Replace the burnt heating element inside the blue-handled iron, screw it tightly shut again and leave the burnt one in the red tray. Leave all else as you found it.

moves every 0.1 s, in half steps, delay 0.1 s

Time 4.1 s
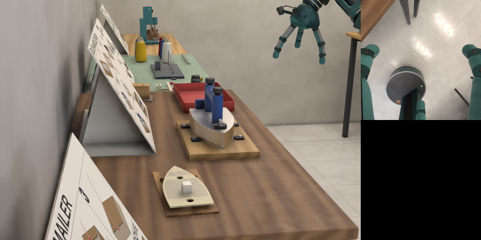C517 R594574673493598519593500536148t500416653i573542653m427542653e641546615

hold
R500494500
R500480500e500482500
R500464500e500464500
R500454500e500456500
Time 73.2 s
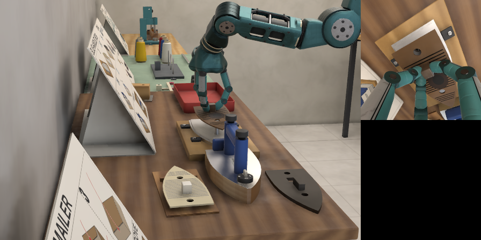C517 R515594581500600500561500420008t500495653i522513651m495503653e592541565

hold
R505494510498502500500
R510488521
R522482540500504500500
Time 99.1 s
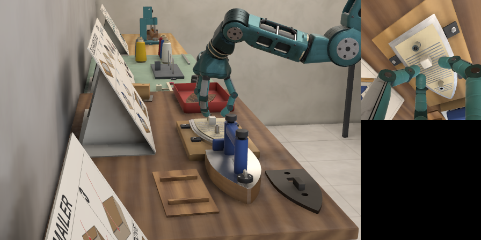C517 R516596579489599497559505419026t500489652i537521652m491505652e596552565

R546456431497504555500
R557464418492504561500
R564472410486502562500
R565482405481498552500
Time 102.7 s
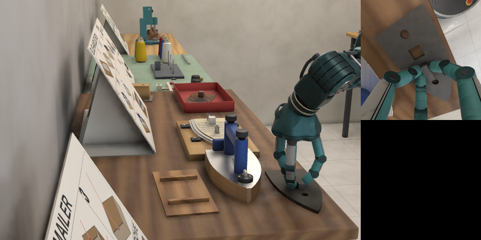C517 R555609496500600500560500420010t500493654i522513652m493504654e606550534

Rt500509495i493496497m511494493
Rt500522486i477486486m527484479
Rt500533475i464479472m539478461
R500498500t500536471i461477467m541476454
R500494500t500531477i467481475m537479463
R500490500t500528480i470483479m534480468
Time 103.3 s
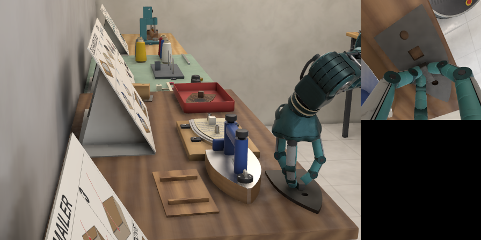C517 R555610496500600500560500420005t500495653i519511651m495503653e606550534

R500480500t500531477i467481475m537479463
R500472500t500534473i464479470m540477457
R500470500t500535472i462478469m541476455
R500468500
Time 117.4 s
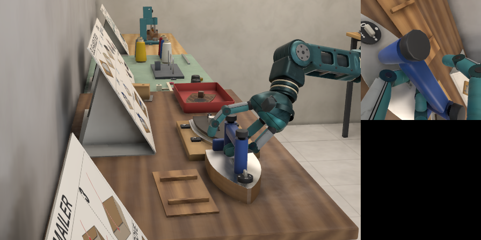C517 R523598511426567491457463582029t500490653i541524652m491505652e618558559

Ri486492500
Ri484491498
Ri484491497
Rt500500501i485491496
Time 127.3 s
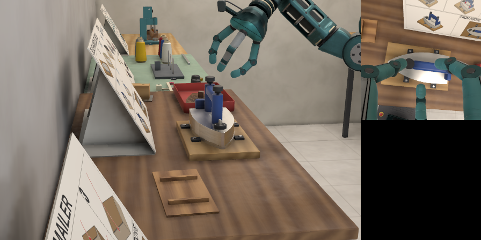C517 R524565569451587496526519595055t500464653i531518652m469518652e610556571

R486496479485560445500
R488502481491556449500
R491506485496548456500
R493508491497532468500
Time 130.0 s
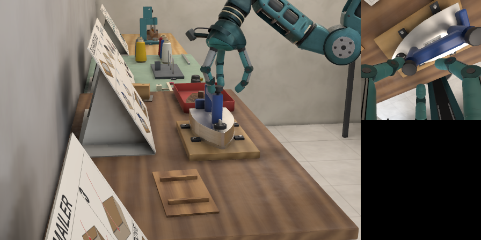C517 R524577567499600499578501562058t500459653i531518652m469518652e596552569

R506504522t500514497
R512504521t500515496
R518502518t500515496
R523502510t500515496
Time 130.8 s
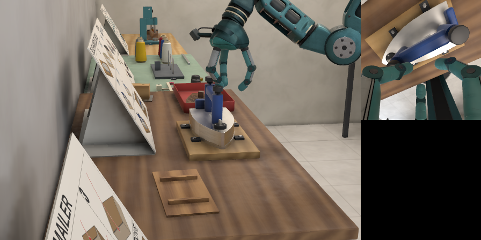C517 R528577572499600500579501562047t500476649i531518652m469518652e598553571

R508500495t500490502
R507502491t500489502
R506502483t500488502
R504502480t500488503
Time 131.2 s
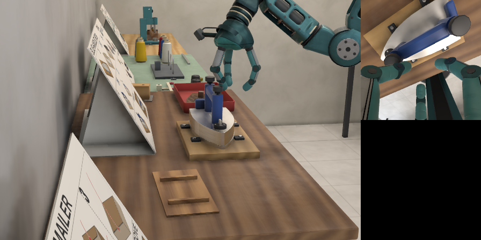C517 R530577571499600500579501562050t500472650i531518652m469518652e600553570

R498502478t500487503
R490502479t500486503
R484502483t500485503
R479502490t500484503
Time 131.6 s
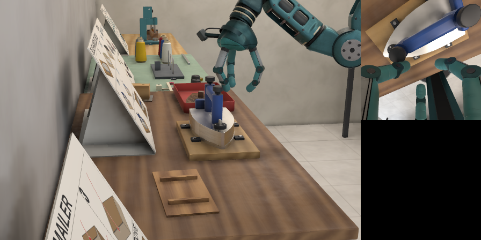C517 R532577568500600500578500562051t500470651i531518652m469518652e601554569

R473502494t500483503
R470502501t500485503
R472502505
R481502510t500498500
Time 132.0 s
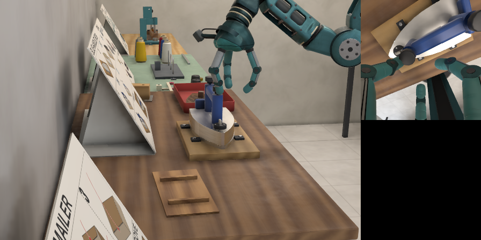C517 R529577565500600500578501563061t500455654i531518652m469518652e598553569

R489500511t500506499
R495498511t500510498
R497498510t500511498
R497500514t500512498
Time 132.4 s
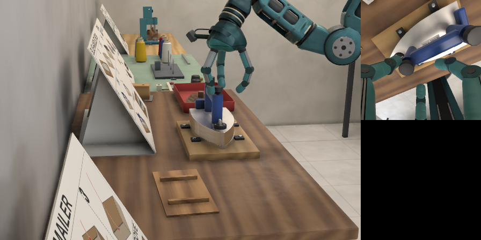C517 R525577568500600500578500562061t500454654i531518652m469518652e596552570

R500500518t500513498
R506498520t500514498
R514498519t500515497
R519500512t500516497
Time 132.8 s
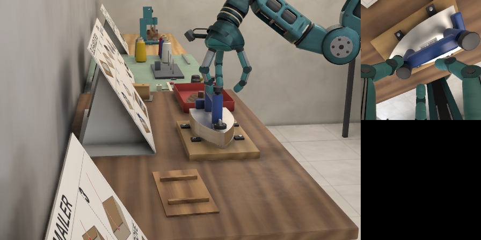C517 R524577570499600500578501562060t500457654i531518652m469518652e596552571

R523500506t500515496
R526498498t500513497
R523498492t500506498
R517500490t500499500
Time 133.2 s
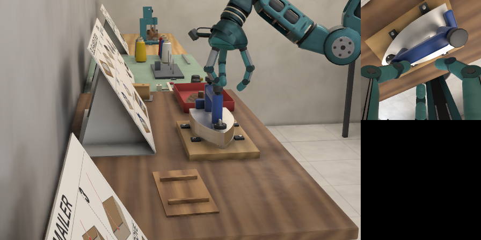C517 R527577573499600500579500562049t500473650i531518652m469518652e598552571

R511502491t500494502
R507502491t500491502
R505502487t500489503
R502502484t500488503
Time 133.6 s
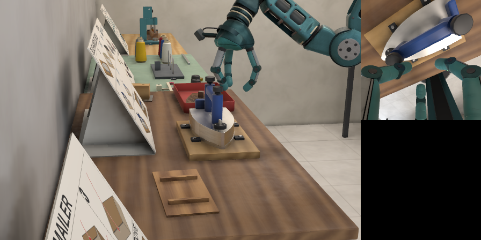C517 R530577571499600500579501562049t500473650i531518652m469518652e600553570

R498502480t500487503
R492502481t500486503
R484502483t500485503
R479502488t500484503
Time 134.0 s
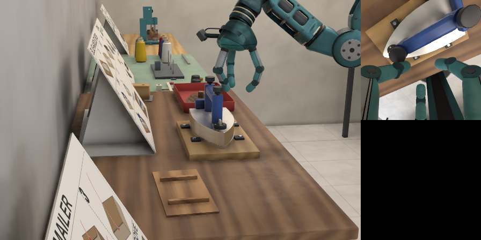C517 R532577568500600500578500562051t500471651i531518652m469518652e601554569

R475504494t500483503
R472504501t500483503
R472502507
R479502512t500496501
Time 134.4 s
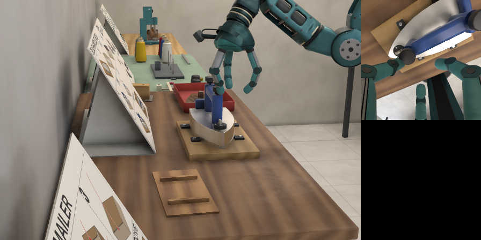C517 R529577565500600500578501563060t500457653i531518652m469518652e599553569

R487500511t500503500
Rt500509499
Rt500511498
Rt500512498
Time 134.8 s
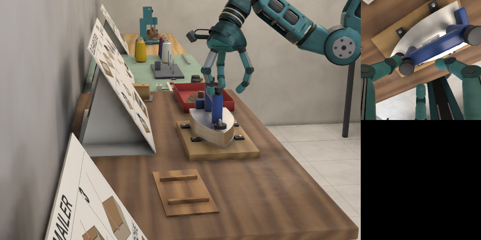C517 R525578567500600500578500562062t500454654i531518652m469518652e596552569

Rt500513498
R502498504t500513497
R503498508t500513497
R501498514t500513497
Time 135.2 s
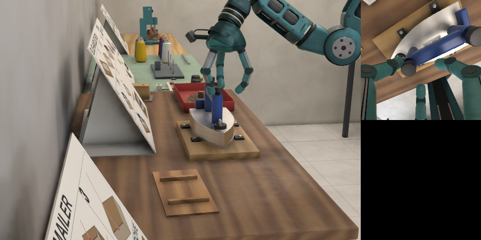C517 R525578567500600500578500562059t500459654i531518652m469518652e596552569

R504498520t500514497
R506498522t500515496
R510500521t500516496
R516500519t500517496
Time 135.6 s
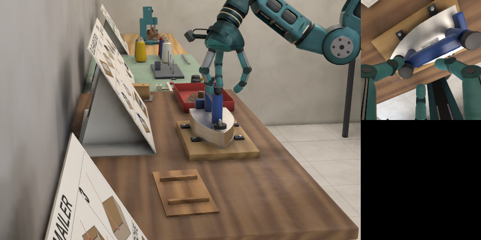C517 R524578569499600500578501562058t500459653i531518652m469518652e596552570

R523498512t500517496
R526498504t500514496
R522498496t500505498
R516500495t500494502
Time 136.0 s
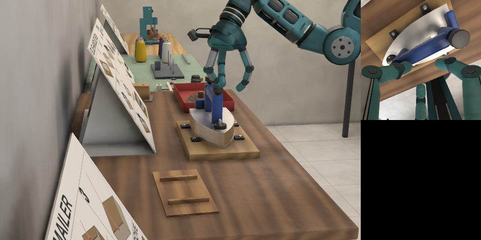C517 R527578572500600500579500562047t500475650i531518652m469518652e597552571

R512502495t500489503
R508502495t500489503
R507502489t500488503
R506502481t500488503
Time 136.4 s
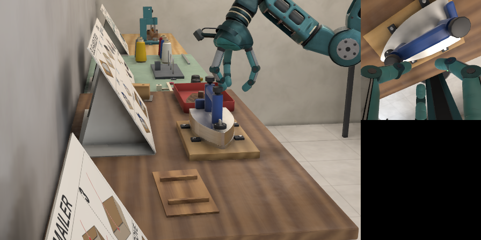C517 R530577572499600500579501562050t500472650i531518652m469518652e600553571

R504502478t500487503
R498502476t500486503
R490502479t500485503
R482504484t500484503
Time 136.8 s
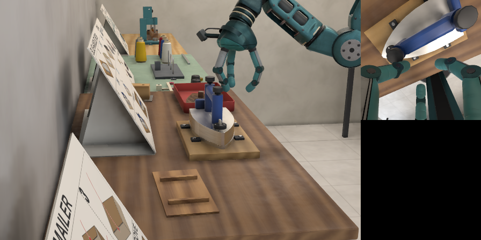C517 R532577569500600500579500562051t500470651i531518652m469518652e601554569

R477504490t500484503
R474502496t500484503
R474502502
R476502506t500495500
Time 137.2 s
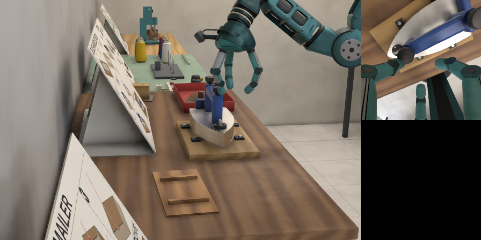C517 R530577565500600499578500563059t500458654i531518652m469518652e599553569

R485502509t500501499
R491498509t500507499
R493498509t500510499
R495500511t500511499
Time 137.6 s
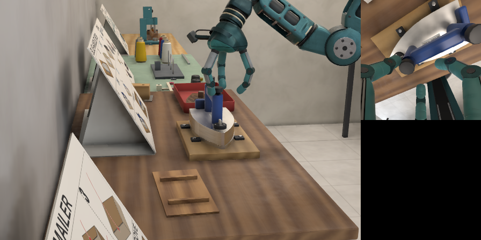C517 R526578567500600500578500562062t500454654i531518652m469518652e597552569

R498500516t500512498
R502500520t500513498
R508500519t500514497
R514500517t500515497
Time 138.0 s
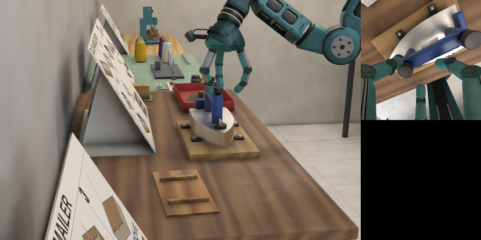C517 R524578569499600500578501562060t500457654i531518652m469518652e596552570

R519500512t500515497
R525500506t500515496
R526500498
R523500492
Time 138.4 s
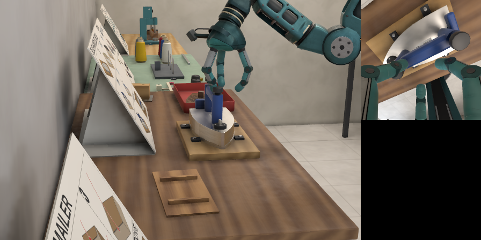C517 R526578573499600500579501561052t500469652i531518652m469518652e597552571

R515500491t500499500
R509500491t500495502
R507502489t500492503
R507502487t500490503
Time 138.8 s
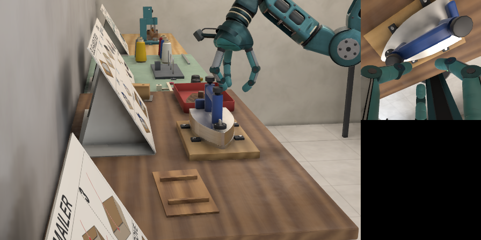C517 R530578571499600500578500562049t500474650i531518652m469518652e600553570

R502502484t500488503
R498502480t500488503
R492502481t500487503
R486502483t500485503
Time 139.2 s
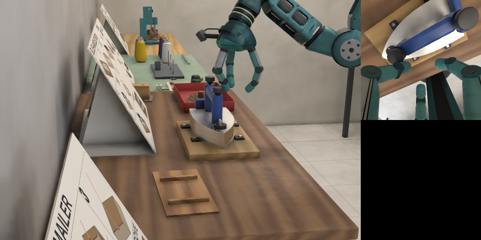C517 R531577569500600500579501562050t500472651i531518652m469518652e601554569

R481504490t500484503
R475504494t500483503
R472504501t500483503
R472502507t500488502
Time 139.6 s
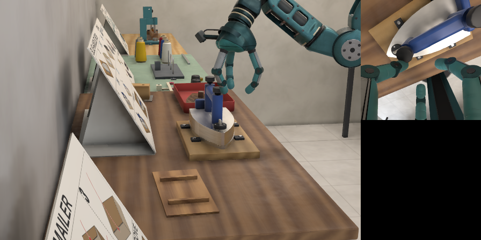C517 R530578565500600499578500563055t500464652i531518652m469518652e600553569

R477502512t500495501
R485500511t500501500
Rt500509499
Rt500510499
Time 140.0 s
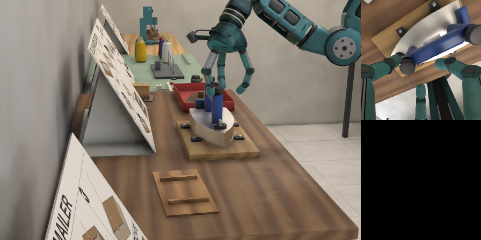C517 R525578567500600500578500562062t500453654i531518652m469518652e597552569

Rt500511498
Rt500512498
R502500502t500512497
R503498508t500512497
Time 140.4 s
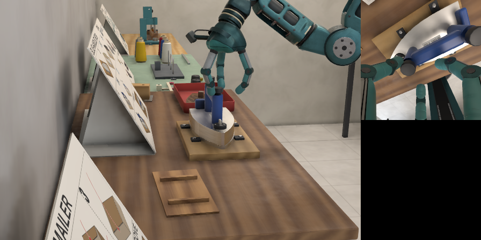C517 R525578567500600500578500562059t500458654i531518652m469518652e596552569

R501498514t500513497
R502498518t500514497
R504498520t500515497
R510500521t500515496
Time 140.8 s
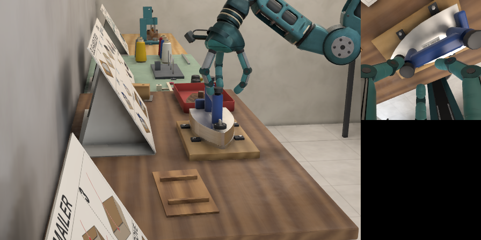C517 R524578568500600500578500562058t500459653i531518652m469518652e596552570

R516500521t500516496
R523498514
R525498506t500513496
R524498500t500506498
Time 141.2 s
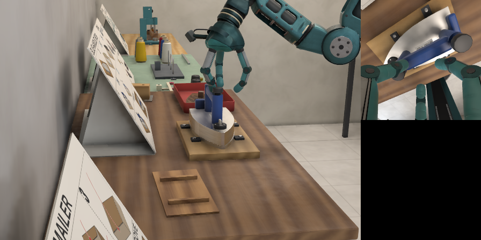C517 R525578572499600500579500562051t500470651i531518652m469518652e597552571

R518500496t500497501
R512502495t500490503
R511502493t500490503
R511500489t500491502
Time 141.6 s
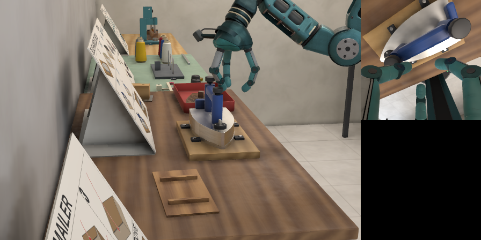C517 R530578572499600500578500562049t500472650i531518652m469518652e600553571

R510500481t500491502
R504502478t500491502
R498502476t500491502
R492502477t500490503
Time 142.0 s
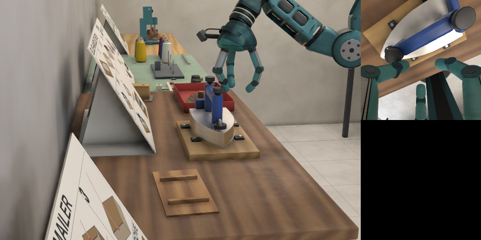C517 R532578570499600500579501562052t500469651i531518652m469518652e601554570

R484502481t500489503
R479502488t500488503
R475502492t500488502
R474502498
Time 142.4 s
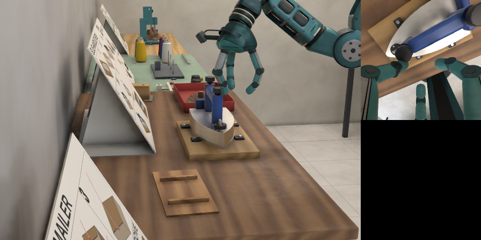C517 R531578566500600500578500562055t500464653i531518652m469518652e601554568

R472500505t500492501
R477500510
R483500512t500502500
R489500513t500506499
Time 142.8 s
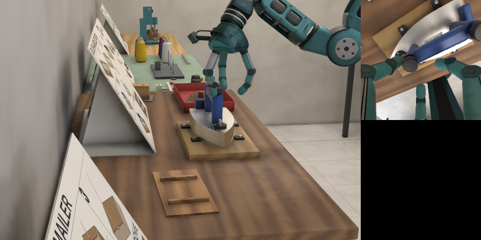C517 R526578566500600500578500562060t500456654i531518652m469518652e597552569

R493498515t500507499
R498498516t500507499
R502500520t500508498
R506500522t500509498
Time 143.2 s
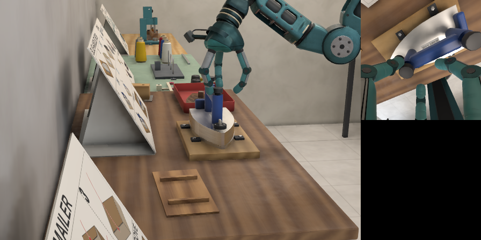C517 R524578569500600500578500562059t500459654i531518652m469518652e595551570

R514500519t500509498
R519500514t500508498
R523500508t500507498
R522500500
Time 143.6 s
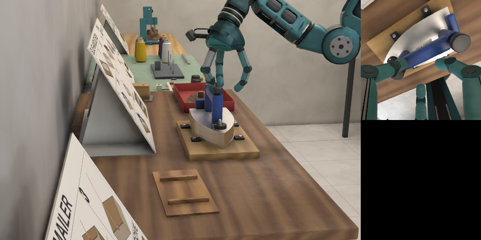C517 R525578573499600500579501562054t500466652i531518652m469518652e596552571

R522502496t500501500
R517502492t500498501
R515500489t500497501
R513500485t500496501
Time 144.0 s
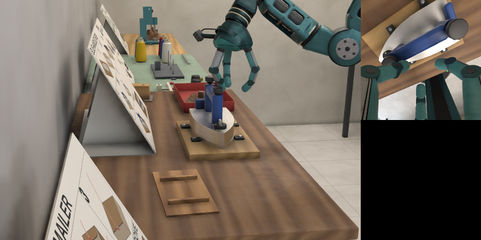C517 R530578573499600500578501562051t500469651i531518652m469518652e600553571

R510500481t500495502
R506500477t500494502
R502500478t500494502
R496502476t500494501
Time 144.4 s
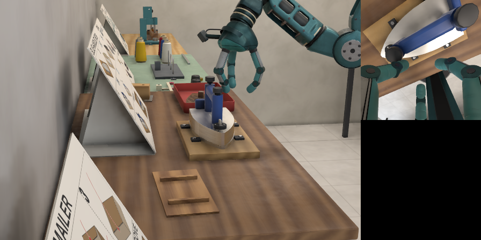C517 R532578569500600500578500562053t500467652i531518652m469518652e602554569

R492502477
R484500477t500499500
R478500482t500502499
R473500487
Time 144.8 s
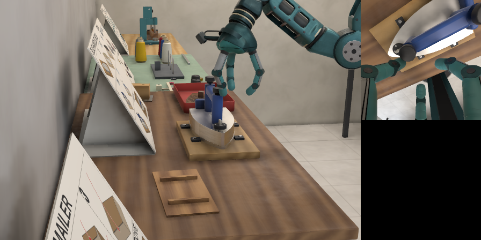C517 R530578564500600500578500562056t500462653i531518652m469518652e601554568

R465498491
R462500502
R463500510
R477500508
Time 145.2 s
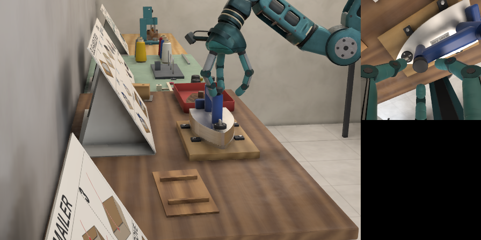C517 R523578562500600500578500562055t500464652i531518652m469518652e595552568

R492498503
hold
hold
hold
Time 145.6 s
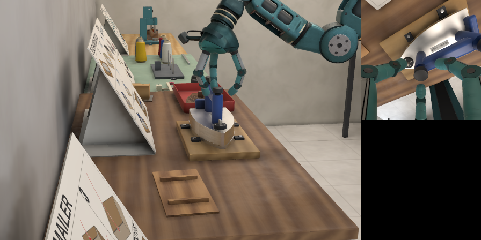C517 R520578563500600500578500562055t500464652i531518652m469518652e593550568

hold
R500502500500474500500t500505500i495497500m505497500
R500502500500446500500t500510500i490494500m510494500
R500500502500434500500t500511500i490494500m510494500
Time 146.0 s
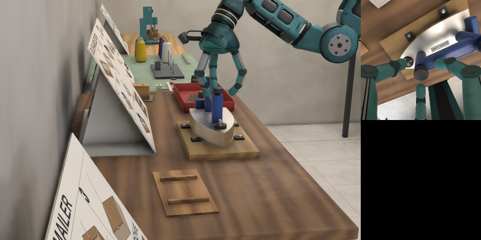C517 R520578563500600500573500568053t500465652i530518652m470517652e592550568

R500498500500430500500t500511500i489494500m511494500
R500500500500434500500t500511500i489494500m510494500
R498500500500444500500t500503499i495497498m505497498
R500498500500468498500t500513493i482490489m518490489
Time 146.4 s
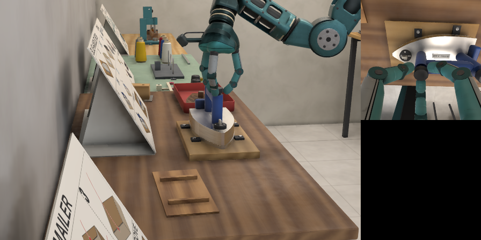C517 R520578563499600500530500595024t500480652i518510653m483510653e586547571

Rt500525485i468482475m532481475
R500498500500498500500t500533478i461477464m539477464
Rt500532479i462478465m538478465
Ri462478466m538478466
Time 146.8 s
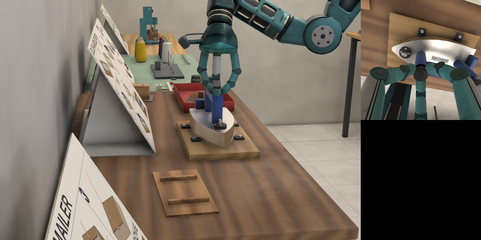C517 R520578563500600500516500599018t500482651i515509651m485509651e584545571

R500496500500506500500
R500496500500534500500
R500498500500562500500
R500498500500576500500
